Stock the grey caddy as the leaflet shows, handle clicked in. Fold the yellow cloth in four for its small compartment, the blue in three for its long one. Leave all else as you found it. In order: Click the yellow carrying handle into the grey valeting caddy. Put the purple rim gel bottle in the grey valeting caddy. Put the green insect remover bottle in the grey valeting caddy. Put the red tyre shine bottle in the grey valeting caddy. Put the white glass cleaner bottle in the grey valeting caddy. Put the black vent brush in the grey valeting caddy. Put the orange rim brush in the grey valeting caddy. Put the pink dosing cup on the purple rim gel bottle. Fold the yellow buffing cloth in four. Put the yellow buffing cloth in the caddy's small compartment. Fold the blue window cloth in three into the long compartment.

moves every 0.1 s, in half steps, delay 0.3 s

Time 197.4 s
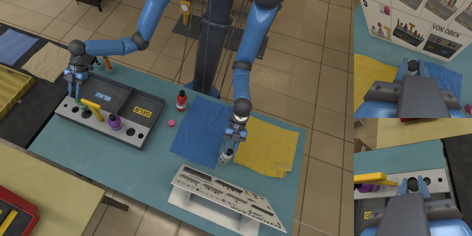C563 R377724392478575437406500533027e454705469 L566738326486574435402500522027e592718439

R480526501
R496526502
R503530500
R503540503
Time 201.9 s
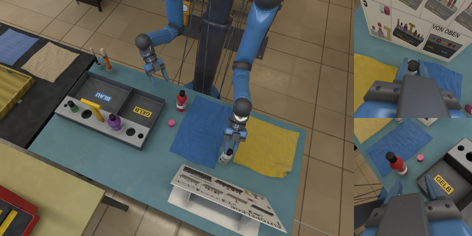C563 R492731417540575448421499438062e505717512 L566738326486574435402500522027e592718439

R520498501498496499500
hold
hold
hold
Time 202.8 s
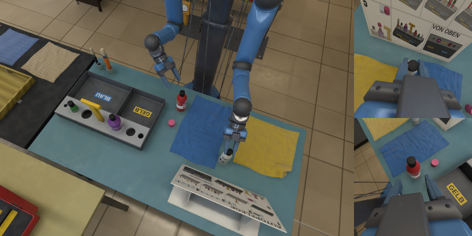C563 R503730419546574452427500431062e504716516 L566738326486574435402500522027e592718439

R534518458
R538516456
R534510461
R526506470
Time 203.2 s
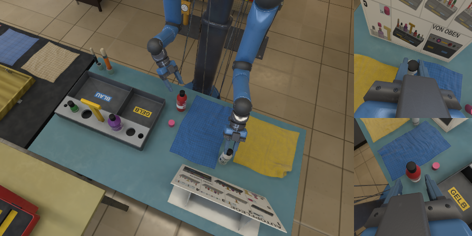C563 R507733413546575452427500431062e501717514 L566738326486574435402500522027e592718439

R520504480
R511502491
R503500497
hold
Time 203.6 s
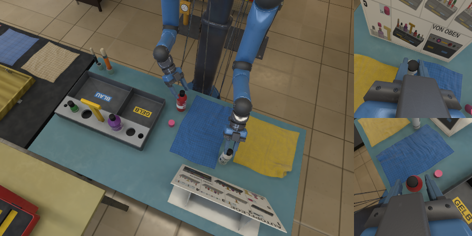C563 R514735405546575452427500431062e497718508 L566738326486574435402500522027e592718439

R500500500500500500460
R500500500500500500460
R500500500500500500460
R501498498500500500460
R501498498500500500460
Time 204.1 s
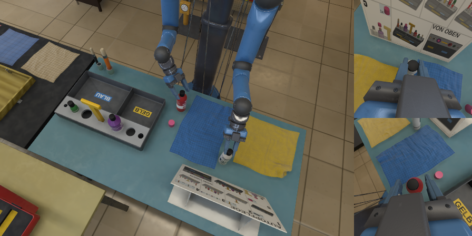C563 R515735405546575452427500431060e497718508 L566738326486574435402500522027e592718439

R500500500500500500469
hold
hold
hold
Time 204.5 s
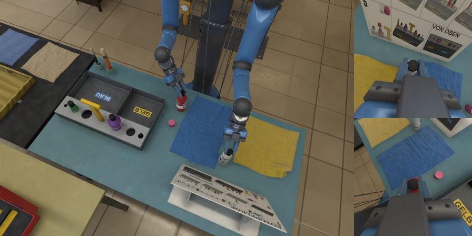C563 R515735405546575452427500431027e497718508 L566738326486574435402500522027e592718439

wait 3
R498502499
hold
R497502500
hold
R498502499
R498498499
R497484500
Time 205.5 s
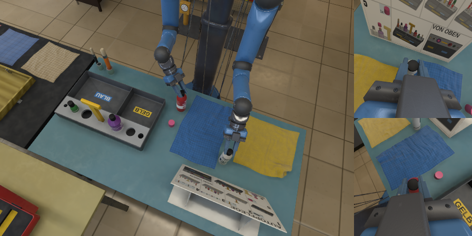C563 R515735405546574451427500431027e497718508 L566738326486574435402500522027e592718439

R491462498
R475438492500508500500
R454420489500516500500
R437418487500518500500
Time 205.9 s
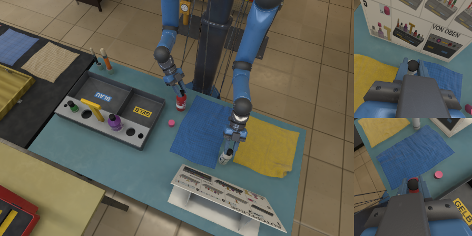C563 R514733405546575452427500431027e497718506 L566738326486574435402500522027e592718439

R425426488497520500500
R412446492497522500500
R399464497500520500500
R392480502500520500500
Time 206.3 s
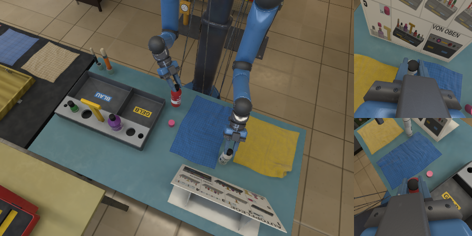C563 R503717403540575448420501440027e495719495 L566738326486574435402500522027e592718439

R393490505499520502500
R391494506499518502500
R391496506500518500500
R391496506500518500500
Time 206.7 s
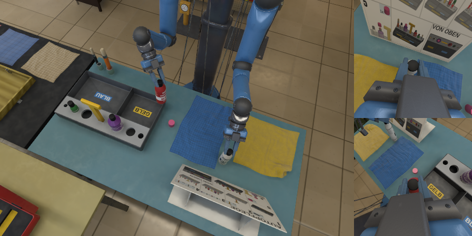C563 R480710403531575442412500453027e491719488 L566738326486574435402500522027e592718439

R390496505500518500500
R391496506500518500500
R391496506499518502500
R390496508499518502500
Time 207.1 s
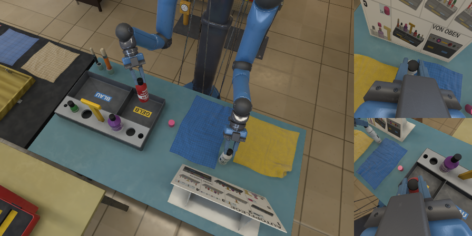C563 R456709404523575438406500465027e483717483 L566738326486574435402500522027e592718439

R391496506500518500500
R397496506500518500500
R407494506500516500500
R421494505500514500500
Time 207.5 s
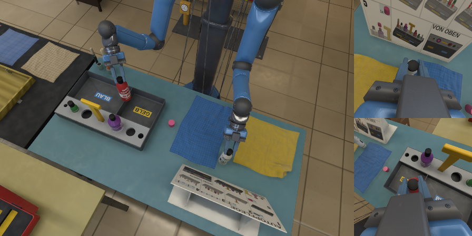C563 R432709405515575435402500478027e473715479 L566738326486574435402500522027e592718439

R438496504499512502500
R458498503499508502500
R473496503500504500500
R489496501
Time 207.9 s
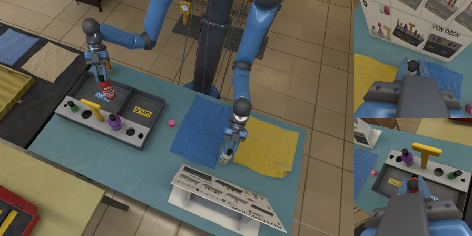C563 R413708407508575434401501489027e464711477 L566738326486574435402500522027e592718439

hold
hold
hold
hold
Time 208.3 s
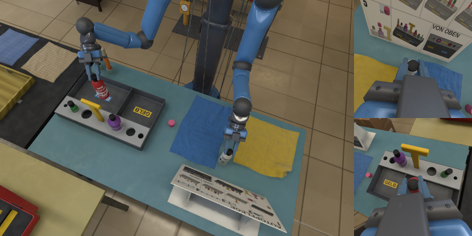C563 R408708407506575434400500492027e462711477 L566738326486574435402500522027e592718439

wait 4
R491500489 L499484502
R477504477 L492468503
R462508464 L461456511501502498500
R450512457 L431456525504506498500
R444514451 L416458533504506498500
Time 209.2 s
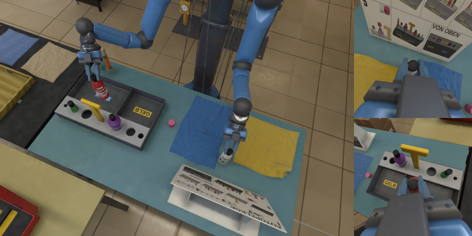C563 R406709405506575434400500492027e460710475 L566736326486575435402500522027e591718438

R443514450 L410464536503506500500
R443514450 L407466536503506500500
R449514452 L409466535506508500500
R464520466 L409468535506508500500
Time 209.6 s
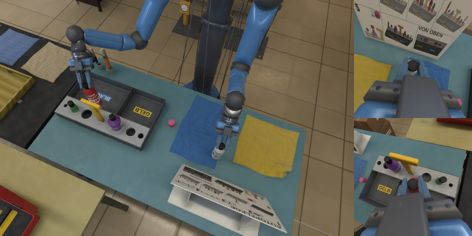C563 R395712395506575434400501491027e452704469 L551727332485577438403501525027e587717435

R480526483 L407472536506506500500
R493528496 L408474539504506498500
R499526502 L408478539504508498500
R500528503 L406484538506508500500
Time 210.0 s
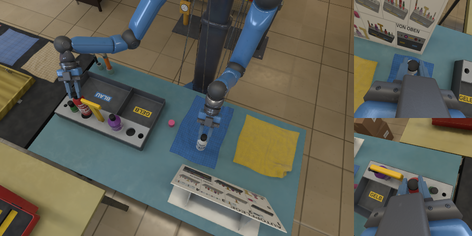C563 R386717385506575434400500491027e447698465 L530721339482579442405501530027e578714430

R500534503 L406488538506508500500
R502538501 L403494538504508498500
R502540501 L403498538504506498500
R503536503 L405500539506506500500
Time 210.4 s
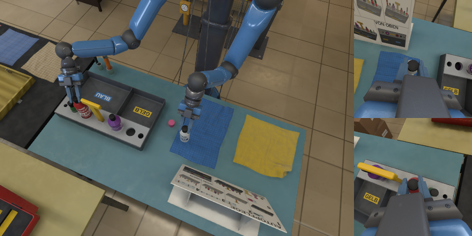C563 R385724385506575434400500492027e448699465 L509717348481582446406501535027e567710427

R502528504 L408502539506508500500
R500514503 L413502536506508500500
L420502534504506498500
L434500527503504500500
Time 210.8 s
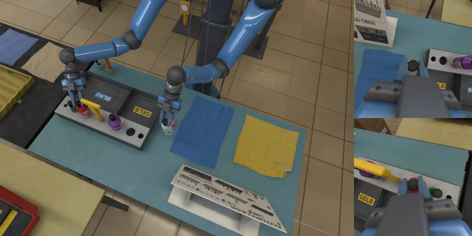C563 R385733385506575434400500492027e449701466 L487717356479584450408501540027e555705426

L448500521503504500500
L463500515503504500500
L478498510
L490498505
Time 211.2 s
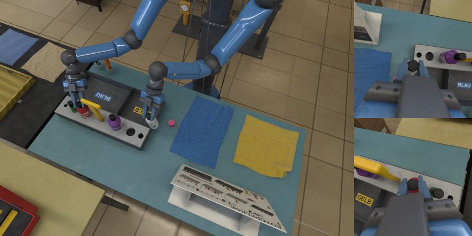C563 R385734385506574433400500492027e449701466 L470718362478586453410500543027e546700426

hold
hold
hold
hold
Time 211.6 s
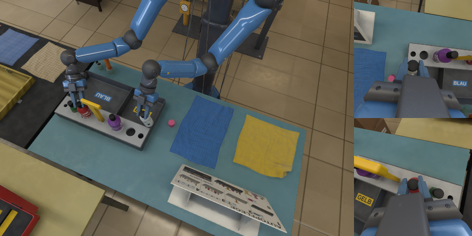C563 R385734385506574433400500492027e449701466 L466718364478586455410500544027e544698426

R502504501502500501513 L481498497496500502500
L460496491490500505500
L438496489485500508500
L424498484481500510500
L427504487482502508500
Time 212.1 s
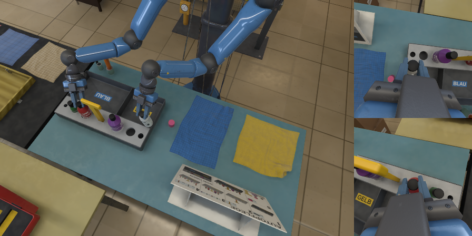C563 R385734385505575434400499492027e449701466 L463718363477585452410500544027e542697426

R500496503 L444510491486502507500
R499484513 L470520495493500505500
R499470528500502500500 L493526499497500503500
R499460552500506500500 L502530501
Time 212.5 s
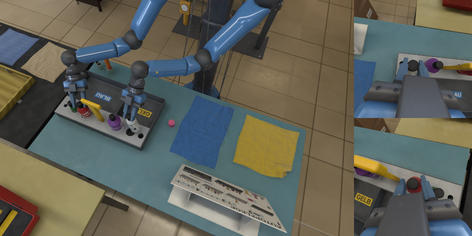C563 R385735385505575434400500492040e449701466 L448719360472577442411501545027e535691427

R498456572500510500500 L503536503
R496468590500520500500 L502540501
R494482601500530500500 L502542501
R494490604501534498500 L502540501
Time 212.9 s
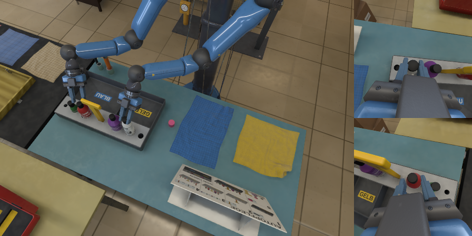C563 R384728394503575434400499495040e451704471 L445726360470575440411500545027e535692427

R494492604501534498500 L502534501
R496492605500534500500 L502520501
R496492605500534500500
R495492607500534500500
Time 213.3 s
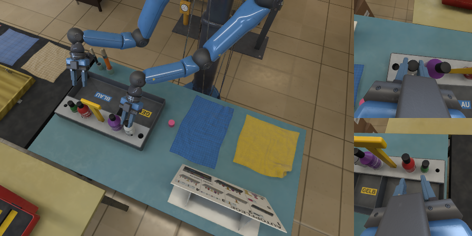C563 R383724416488575435402500517040e460711482 L445736360470575440411500545027e536692427

R495492607500534500500
R495494607503536500500
R495494607503536500500
R497496606500534500500
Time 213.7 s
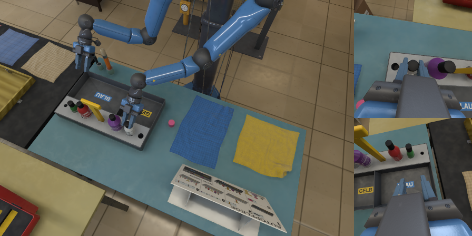C563 R382722439472575440409500542040e469715490 L445737360470574440411500545027e536692427

R500500606500534500500
R506514603503534500500
R515530598503534500500
R527550585501530498500
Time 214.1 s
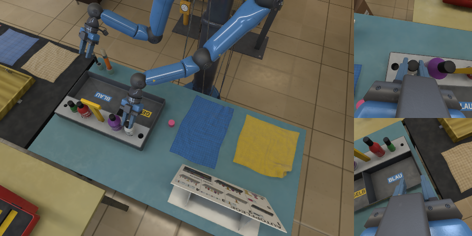C563 R381721460459575449422500562040e475717494 L445737360470574440411500545027e536692427

R534566567501524498510
R539574547501518498500
R537572530501514498500
R533562520501510498500 L500500500501500498500
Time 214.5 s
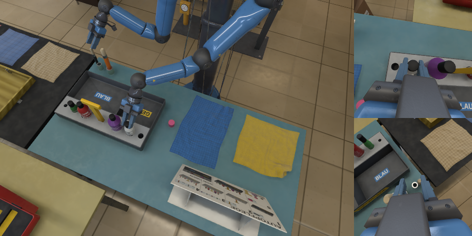C563 R386729484447576462441499581040e491719496 L445737360470574440411500545027e536692427

R527550515501506498500
R518534510500504500500
R510520506
R506510502
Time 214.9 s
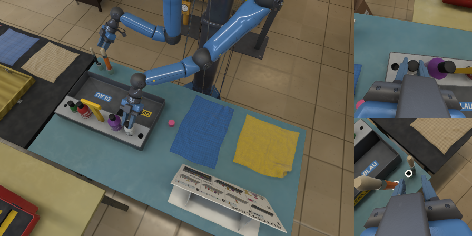C563 R394744490445577468449500586050e503719494 L445737360470574440411500545027e536692427

hold
hold
hold
hold
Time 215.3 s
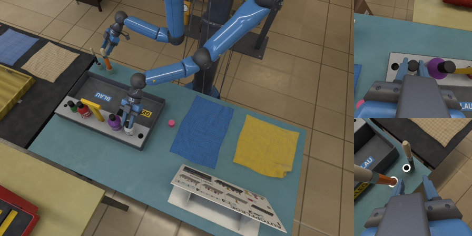C563 R396748491444577468450500587050e505718493 L445737360470574440411500545027e536692427

hold
hold
hold
R499500502
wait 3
R485506490
R467512480
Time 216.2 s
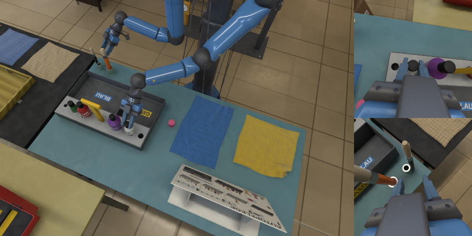C563 R395749491444577468450500587050e505718493 L445737360470574440411500545027e536692427

R448518471
R440520466
R448516471
R463508478
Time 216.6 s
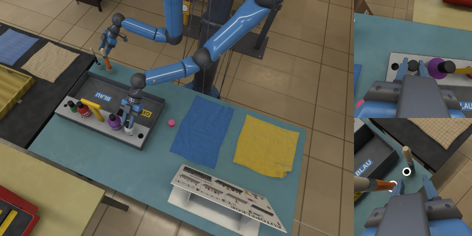C563 R390750488444577468450500587050e502719494 L445737360470574440411500545027e536692427

R482502487
hold
R502498501
R502498501500500500460
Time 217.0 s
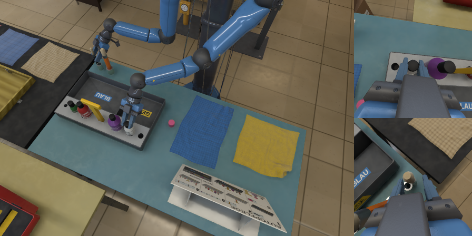C563 R380754482444577468450500587050e492719495 L445737360470575440411500545027e536692427

R500500500500500500460
R500500500500500500460
hold
hold
hold
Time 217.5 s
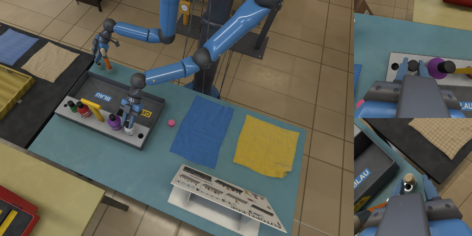C563 R380753482444577468450500587050e492719495 L445737360470574440411500545027e536692427

hold
hold
R500500500498500499463
hold
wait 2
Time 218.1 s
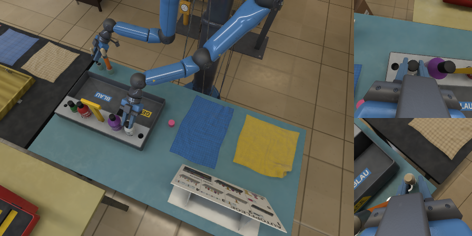C563 R380753482444577468450500587022e492719495 L445737360470574440411500545027e536692427

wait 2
R500482500 L500502500500500500514
R495464496
R477448480
R461440463500498500500
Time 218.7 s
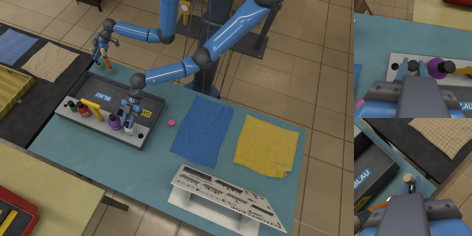C563 R380753482445577468450500587017e491719495 L445737360470574440411500545027e536692427

R450436454500496500500
R444436449500496500500 L500498500
R446440440500496500500 L505490507
R450448433500494500500 L510480516
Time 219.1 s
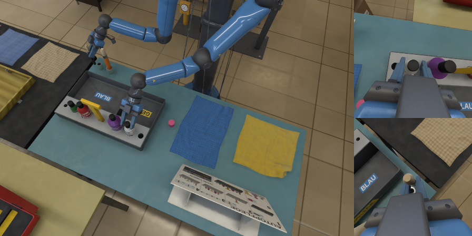C563 R374741477445577468450500586017e481718495 L445737360470574440411500545041e536692427

R459460422500494500500 L513470527
R467474413500494500500 L516466530
R477490405499492502500 L515470526
R485504402499492502500 L510478519
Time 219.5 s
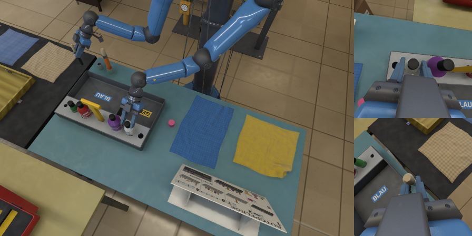C563 R362729463446577466446500584017e466714491 L446734362470574440411500545041e538695429

R490512401500492500500 L505488510
R492514403500492500500
R494514410500494500500
R494514418499494502500
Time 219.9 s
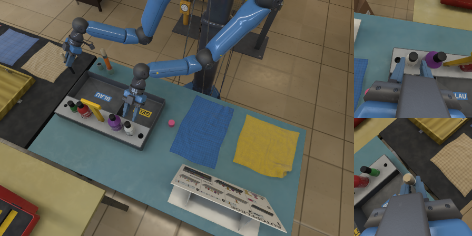C563 R357728444448577463443500582017e460711485 L449729367470574440411500545041e540697432

R495512432499494502500
R498508448500496500500
R499504465500498500500
R498500477500498500500
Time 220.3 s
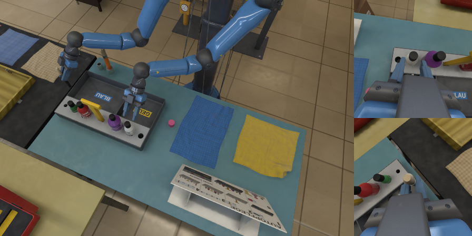C563 R356731424450577461438500579017e456708478 L449728367470575440411500545041e540697432

R501500490500498500500
hold
R502500501
hold
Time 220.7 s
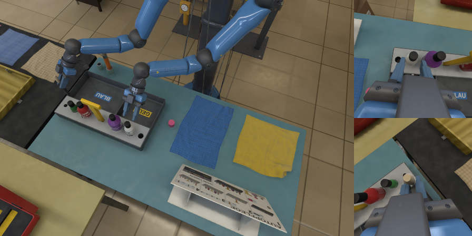C563 R355733415451577460437500577017e453706474 L449728367470574440411500545041e540697432

hold
hold
R496500483
R492500467
R488500447
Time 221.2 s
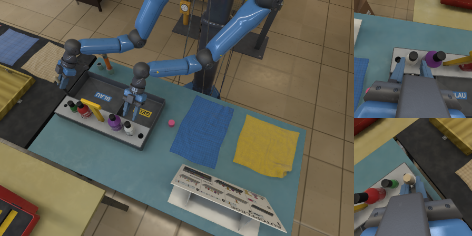C563 R355733414451577459436500577017e453706474 L449728368470574440411500545041e540697432

R486504434
R489514445
R494524468
R498526485
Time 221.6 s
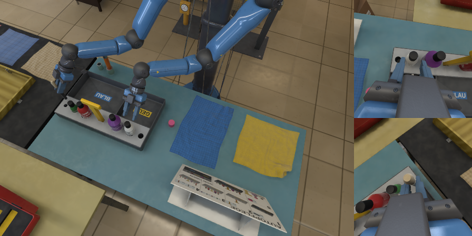C563 R353733405451577459436500577017e451703470 L449728368470574440411500545041e540697432

R500526497
R500532503
R503550503
R503570503
